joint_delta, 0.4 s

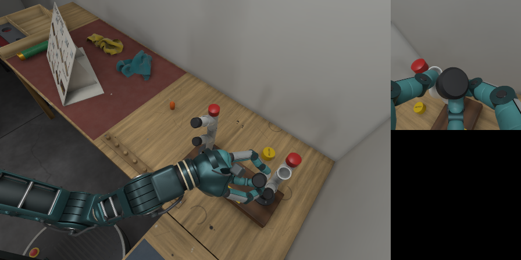R joints 58 40 101 38 -49 122, 481 -537 364, 53 -74 -42, -70 -10 -70, 16, tips 0 -32 154, 7 4 151, -8 4 152. Torso joints 612. Base. Camera 227 -518 832, 50 30 -81, 58 -81 6

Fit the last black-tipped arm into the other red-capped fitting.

R472538350491640465485t500527488i489494494m514492491 B500500500
